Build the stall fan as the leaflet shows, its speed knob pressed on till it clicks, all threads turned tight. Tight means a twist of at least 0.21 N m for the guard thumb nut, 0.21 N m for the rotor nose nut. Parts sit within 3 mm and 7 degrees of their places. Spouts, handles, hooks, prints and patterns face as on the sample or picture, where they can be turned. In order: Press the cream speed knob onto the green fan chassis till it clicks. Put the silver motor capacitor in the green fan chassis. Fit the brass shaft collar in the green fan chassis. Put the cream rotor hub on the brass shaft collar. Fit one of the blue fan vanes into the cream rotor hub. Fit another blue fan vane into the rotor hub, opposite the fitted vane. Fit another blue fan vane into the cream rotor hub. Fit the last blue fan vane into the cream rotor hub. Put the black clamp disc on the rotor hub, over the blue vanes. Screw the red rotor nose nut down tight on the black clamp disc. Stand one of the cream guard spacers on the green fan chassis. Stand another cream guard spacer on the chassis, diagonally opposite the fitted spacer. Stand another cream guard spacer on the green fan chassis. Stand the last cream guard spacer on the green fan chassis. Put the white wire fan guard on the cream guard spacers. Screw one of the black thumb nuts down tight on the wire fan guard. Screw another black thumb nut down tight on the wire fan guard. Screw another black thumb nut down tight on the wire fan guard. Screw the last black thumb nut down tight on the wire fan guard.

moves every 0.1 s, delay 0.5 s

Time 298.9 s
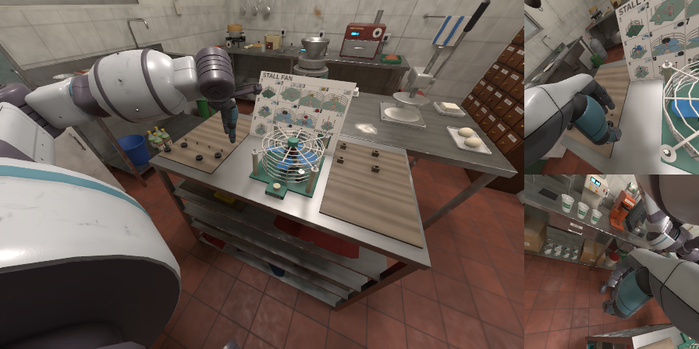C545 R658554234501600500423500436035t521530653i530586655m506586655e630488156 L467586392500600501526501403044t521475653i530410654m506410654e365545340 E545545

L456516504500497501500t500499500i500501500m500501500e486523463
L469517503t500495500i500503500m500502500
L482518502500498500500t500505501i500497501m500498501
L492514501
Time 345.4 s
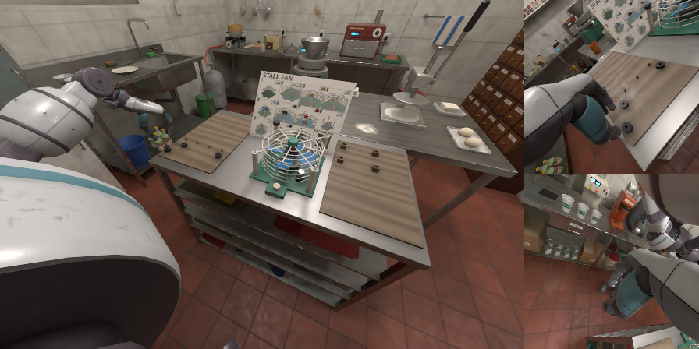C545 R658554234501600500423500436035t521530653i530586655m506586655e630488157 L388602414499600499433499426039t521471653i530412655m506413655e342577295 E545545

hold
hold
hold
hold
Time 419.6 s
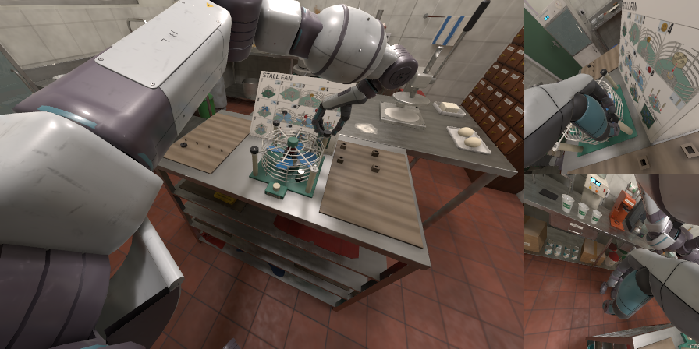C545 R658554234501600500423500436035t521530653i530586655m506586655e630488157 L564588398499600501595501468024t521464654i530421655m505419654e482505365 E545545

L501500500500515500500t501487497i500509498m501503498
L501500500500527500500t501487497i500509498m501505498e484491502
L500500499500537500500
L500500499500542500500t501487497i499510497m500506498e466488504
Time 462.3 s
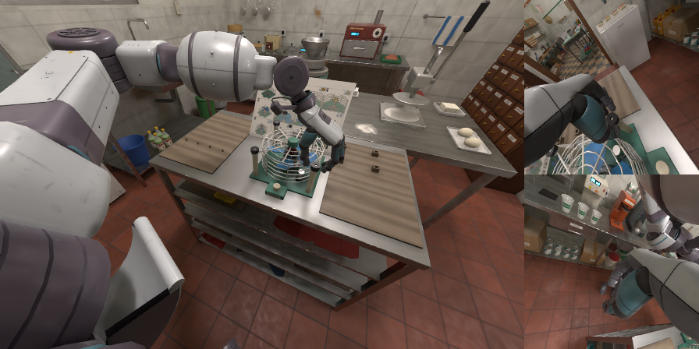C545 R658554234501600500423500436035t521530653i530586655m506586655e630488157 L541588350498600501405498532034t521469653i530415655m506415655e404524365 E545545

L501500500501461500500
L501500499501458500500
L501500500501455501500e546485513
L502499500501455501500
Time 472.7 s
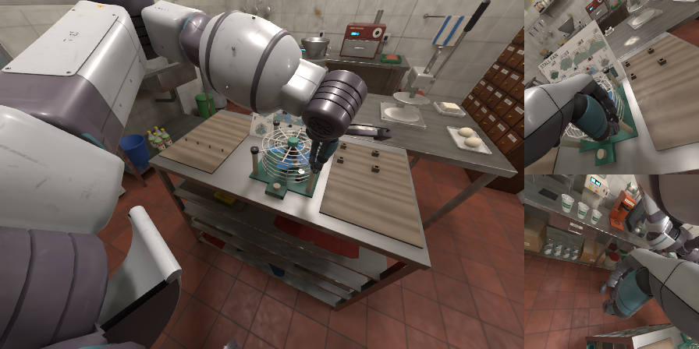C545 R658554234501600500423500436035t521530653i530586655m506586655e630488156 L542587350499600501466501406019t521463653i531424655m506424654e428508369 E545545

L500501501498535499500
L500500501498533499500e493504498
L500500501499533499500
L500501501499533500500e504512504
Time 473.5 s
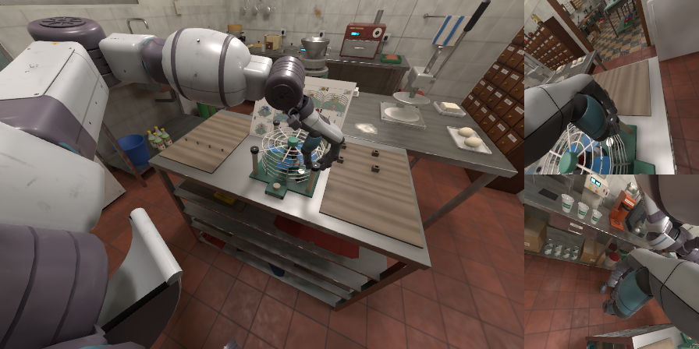C545 R658554234501600500423500436035t521530653i530586655m506586655e630488156 L541587350499600502400499495019t521463653i531424655m506424654e402520364 E545545

Re500500501 L500501501499543501500e538501512
L500501501499545501500
L500500501500545501500e546498511
L501501501500545501500
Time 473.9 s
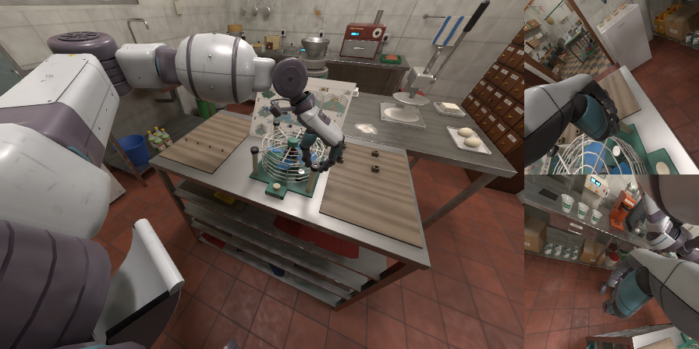C545 R658554234501600500423500436035t521530653i530586655m506586655e630488157 L541588350500600502410499544019t522463653i531424655m506424654e406527366 E545545

L501501501500545501500e550496508
L501500501500545502500t501491498i499507498m500502500
L501500501501545502500t500499500i500501500m500501500e547496504
L501501501501542502500t500501500i500499500m500499500
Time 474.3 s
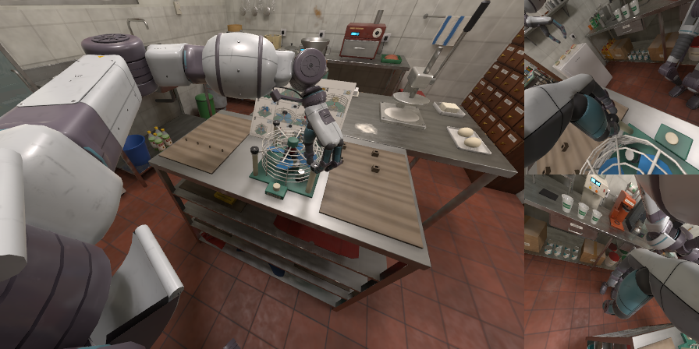C545 R658554234501600500423500436035t521530653i530586655m506586655e630488157 L540588350500600501453499588019t522463653i531424655m506424654e419528371 E545545

L501500500501535501500e532497500
L501500500500524501500t499501500i500499500m500498500
L500501501500512501500
L500502501501499501500t499504499i500497499m500495499
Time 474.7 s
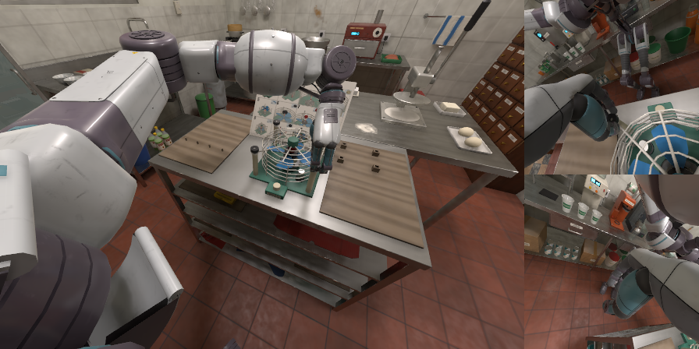C545 R658553234501600500423500436035t521530653i530586655m506586655e630488156 L540587350501600500516500599019t522463653i531424655m506424654e438526374 E545545

L500500500501485501500t499506499i499492499m500493500
L499500499500473501500t500505500i499491499e480500500
L499500500500463500500t500501501i499496500
L499499500500457499500e460500498
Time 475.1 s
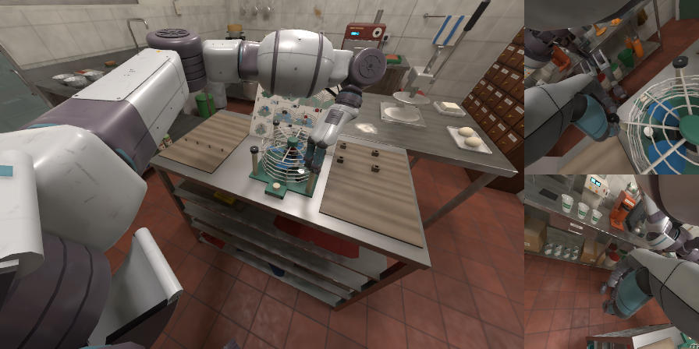C545 R658553234501600500423500436035t521530653i530586655m506586655e630488157 L541588351501600500562499578023t522465653i531421655m506422655e450526374 E545545

L499500499499455499500t500498500i500502500
L499499500499455499500
L500500500499454499500e452502493
L500500500500454499500
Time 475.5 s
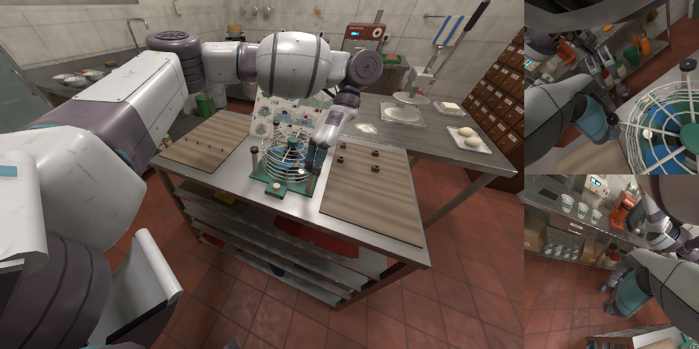C545 R658554234501600500423500436035t521530653i530586655m506586655e630488157 L541588351499600501547500588035t521471653i530414654m506416654e447527374 E545545

L500499499500455499500e454497488
L500499499500456498500
L500499499500457498500
L500498499499459498500
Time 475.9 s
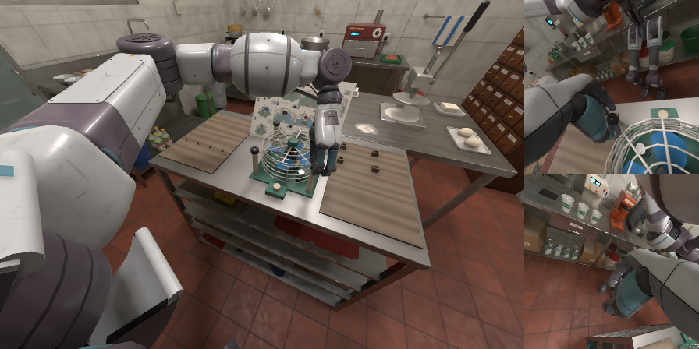C545 R658554234501600500423500436035t521530653i530586655m506586655e630488157 L541589350499600501486499599034t521469653i530415654m506415654e431528373 E545545

L500499499499462498500e476497490
L500500499500464499500
L501500499501465499500
L501500499500465499500
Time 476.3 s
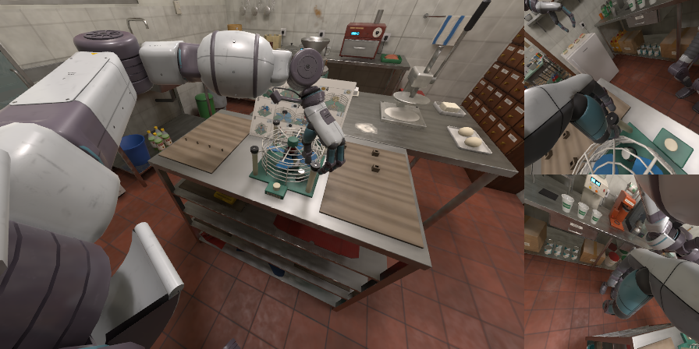C545 R658553234501600500423500436035t521530653i530586655m506586655e630488156 L541588350498600502428497570034t521469653i530415654m506415654e413526369 E545545

L500499499500465499500
L500500500501464500500
L501500500501463500500
L502500500501461500500
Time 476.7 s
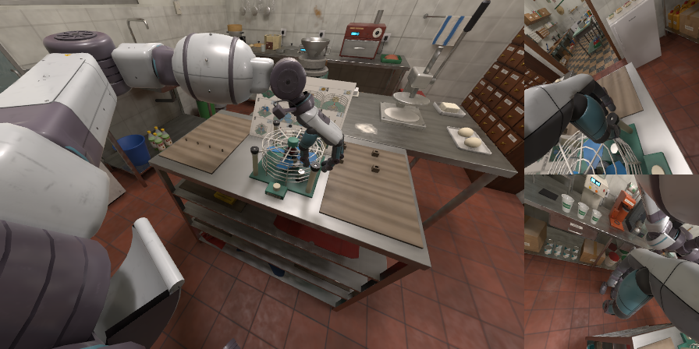C545 R658554234501600500423500436035t521530653i530586655m506586655e630488157 L541588350498600501402498520034t521469653i530415654m506415654e403526365 E545545

L502499500501458500500e535488511
L501500500501455500500
L501499500501454500500e553484512
L501499500501454501500
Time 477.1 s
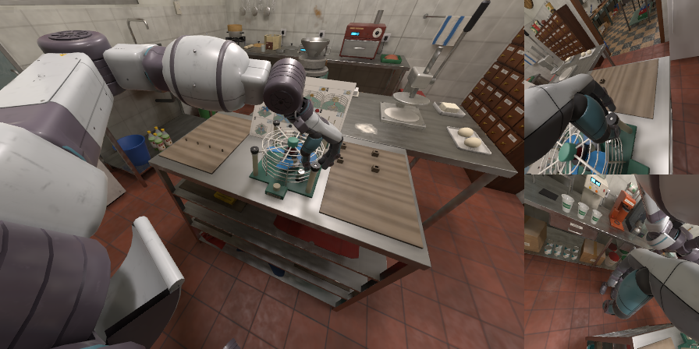C545 R658554234501600500423500436035t521530653i530586655m506586655e630488157 L541588350499600501405499469034t521469653i530415654m506415654e402525365 E545545

L502499501501455502500
L501500500501455502500e560489506
L501500500501455502500e558475500
L501499500501455502500e555458493
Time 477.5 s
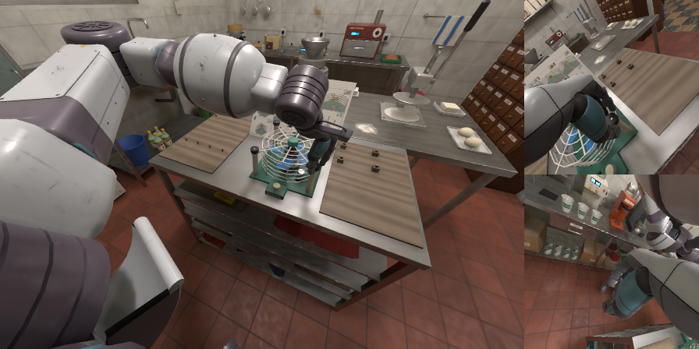C545 R658554234501600500423500436035t521530653i530586655m506586655e630488157 L542587350501600500440500420034t521469653i530415654m506415654e415522369 E545545

L501499500501455502500i500499500e551452488
L501498501501459502500t500496500i500503500m500504500e539466490
L500499501501466501500t500495500i500504500m500505500e530475490
L499500501500478501500t500495500m500505500e519482492
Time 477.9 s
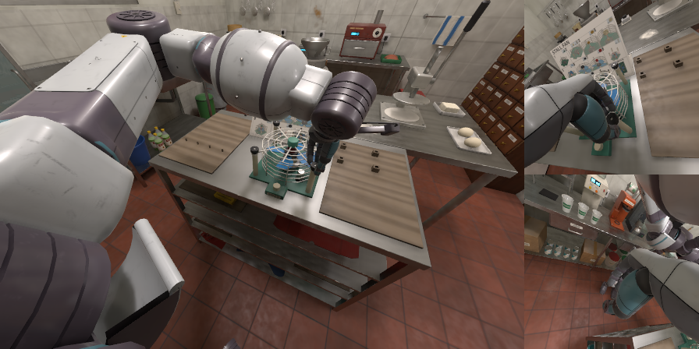C545 R658554234501600500423500436035t521530653i530586655m506586655e630488157 L542588350501600500501500400034t521469653i530415654m506415654e437517372 E545545

L500499501500490501500t500496500i500504500m500505500
Lt500499500i500504500m500505500
Lt500501500i500504500m500501500
Li500504500
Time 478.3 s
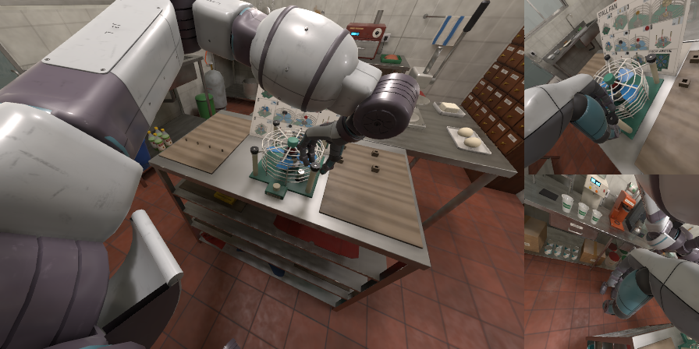C545 R658554234501600500423500436035t521530653i530586655m506586655e630488157 L542588351501600501560500420032t521468653i530415654m506416655e456502369 E545545

L500500500500507500500t500493499i500502500m500502499
L500500499500518500500t501487497i500505498m500505498
L500500499500529500500t501485496i500506497m500505498e482496500
L500500499500538500500i499507497m500505498
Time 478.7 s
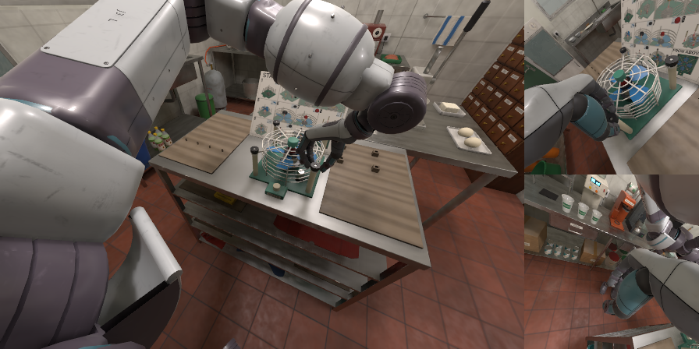C545 R658554234501600500423500436035t521530653i530586655m506586655e630488157 L542588351500600501575501433023t521465654i530420654m506422655e461498367 E545545

L499499499500543500500t501486496i499508498m501506498e462500502
L499499499500545499500t501485496i499510498m501507498e451513505
L499499499500545499500t500484495i500510497e445525506
L499500500500545499500e439538506
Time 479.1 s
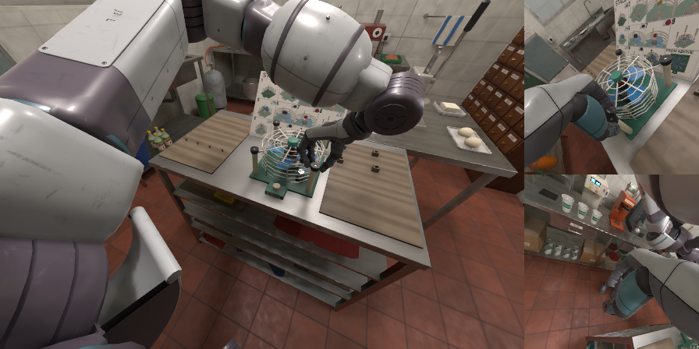C545 R658554234501600500423500436035t521530653i530586655m506586655e630488157 L542588350500600501566501425021t522463653i530422655m506422655e459498367 E545545

L499500500499545499500
L498499500499545499500
L498499500499545499500
L499500500499544498500e448518488
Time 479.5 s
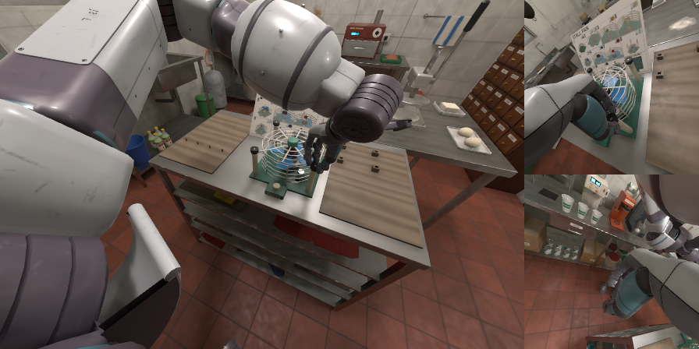C545 R658554234501600500423500436035t521530653i530586655m506586655e630488157 L542588350499600501513501401020t522462653i530421654m506422655e446499368 E545545

L499500500499542498500
L499499501499539498500
L499499501499536499500
L499499501499534499500e486506495
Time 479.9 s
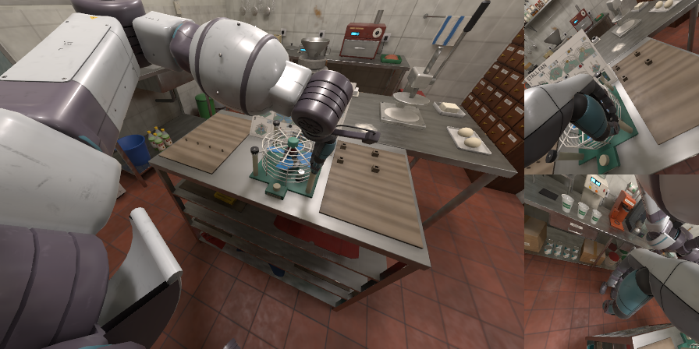C545 R658554234501600500423500436035t521530653i530586655m506586655e630488156 L542588350498600501450500414020t522463653i530422654m506423655e422512369 E545545

L500500501498534499500
L500499501498533499500e499510501
L500499501499533500500
L500500501499533500500e509515506
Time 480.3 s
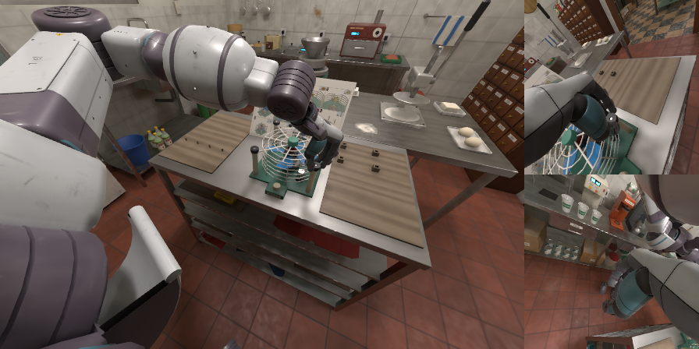C545 R658553234501600500423500436035t521530653i530586655m506586655e630488156 L541587350499600502409500458020t522462653i530422654m506423655e405517365 E545545

L500499501499535500500
L500499501499538501500
L501500502499541501500
L501499502499544501500e538503513
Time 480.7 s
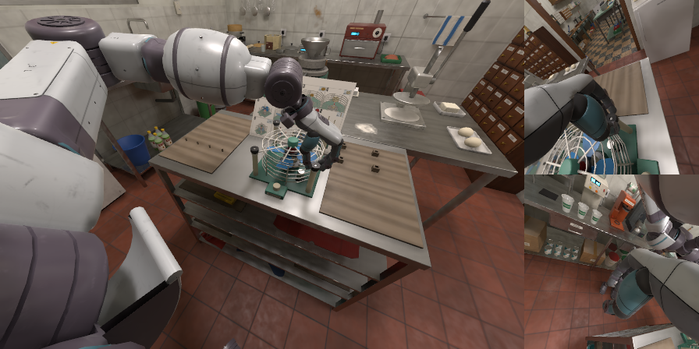C545 R658554234501600500423500436035t521530653i530586655m506586655e630488157 L541588350499600502400499507020t522463653i530422654m506423655e402521364 E545545

L501499501499545501500t499484495m500507497e542499512
L501500501499545501500
L501499501500545501500e548499510
L501499501500545501500
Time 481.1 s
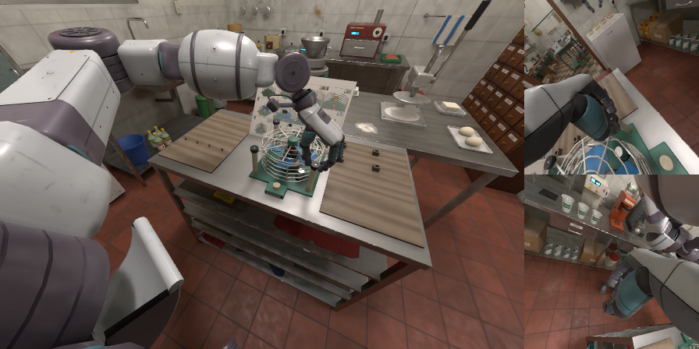C545 R658553234501600500423500436035t521530653i530586655m506586655e630488156 L540587350499600502417498556020t522462653i530422654m506423655e408525367 E545545

L502499501500545502500t499491498i500505499m500504499e549495506
L502499501500545502500t500499500i500501500m500501500
L502499500501542501500t500501500i500499500m500499500e541494502
L501500500501535501500
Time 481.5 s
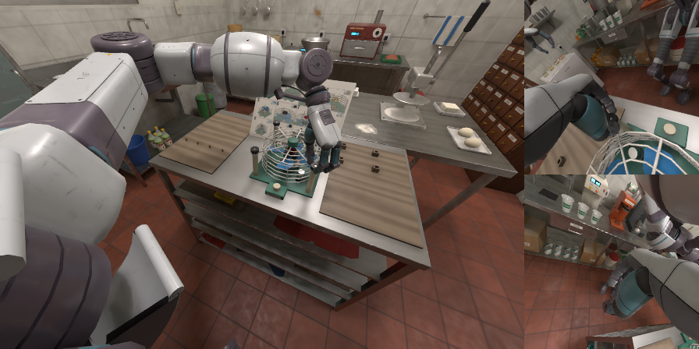C545 R658554234501600500423500436035t521530653i530586655m506586655e630488157 L540589350501600501468499595019t522462653i530422654m505423655e424527372 E545545

L501499500501525502500t499501500i500500499m500499500
L500500500500512502500i500500499m500499500
L500500500500498501500t499504500i500496500m500495500
L499500500500485500500t499505500i500494501m500493500e490498500
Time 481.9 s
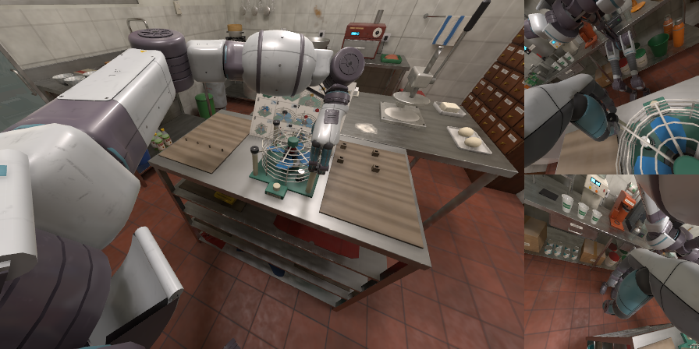C545 R658554234501600500423500436035t521530653i530586655m506586655e630488156 L540588351501600500532500595021t522463653i530421654m505422655e443526374 E545545

L499500500500473500500
L499500499500463500500t499502500i500498500m501498500
L499501499500457500500i499501500e462503499
L499499500500455499500
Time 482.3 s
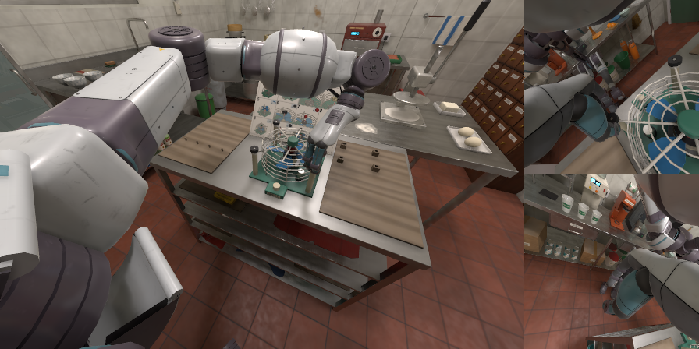C545 R658553234501600500423500436035t521530653i530586655m506586655e630488157 L541588351500600500564500577024t523465653i530419654m505421655e452525374 E545545

L499499500499455499500i500501500e453502495
L499500499499455499500
L499500499500455499500e453500490
L499500499500455499500
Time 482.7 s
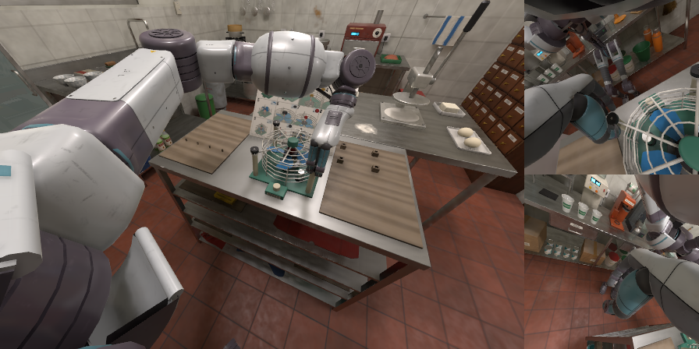C545 R658554234501600500423500436035t521530653i530586655m506586655e630488157 L541589351499600501534499594035t522469653i530414655m505415655e444526374 E545545

L500499499499455498500e456498487
L500499499499457498500
L500499499500459498500
L501499499500462499500
